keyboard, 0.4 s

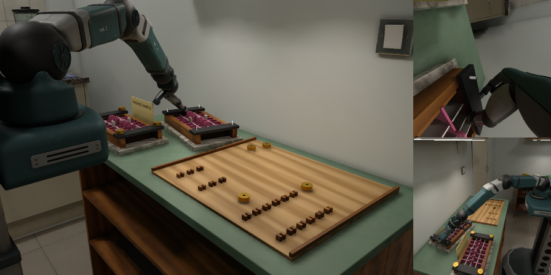R -101 366 1407, 57 77 30, -47 0 88, 24, tips 16 16 124, 16 66 126, 7 45 62. Base. Camera 1254, 0 33 94, 100 1 0

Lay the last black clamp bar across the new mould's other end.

> a1 z2 thumb -1 -19 3 index -2 20 5
